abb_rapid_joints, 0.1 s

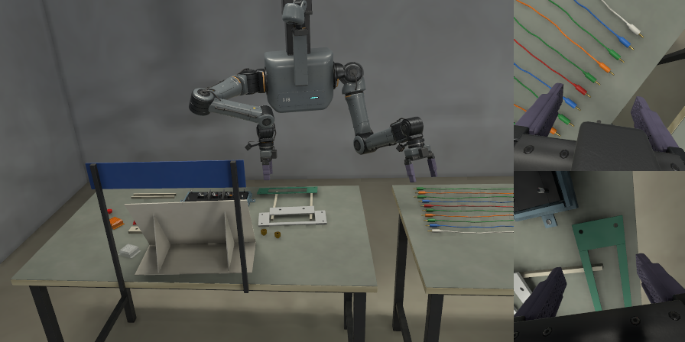R joints 91 41 -117 141 -73 -28 106, 290 -186 91, 15 0 -99, -98 15 -15, 94. L joints 19 6 20 104 -4 -99 3, 553 434 150, 39 15 -91, 34 -94 0, 94. Torso joints 431. Base. Camera 2205 -208 958, -91 -1 -40, 2 100 -7
T_ROB_R: MoveAbsJ [91.0,41.2,-117.1,140.7,-73.1,-28.1,105.5], vmax, fine, tool0;
T_ROB_R: g_MoveTo 93.6;
T_ROB_L: MoveAbsJ [18.5,5.9,20.4,104.5,-4.2,-99.0,2.7], vmax, fine, tool0;
T_ROB_L: g_MoveTo 94.0;
Set_torso [430.7];
Set_base [0.0,0.0,0.0];

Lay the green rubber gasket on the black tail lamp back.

T_ROB_R: MoveAbsJ [90.3,41.2,-117.4,140.1,-72.7,-28.8,104.8], vmax, fine, tool0;
Set_base [-0.2,0.0,0.0];
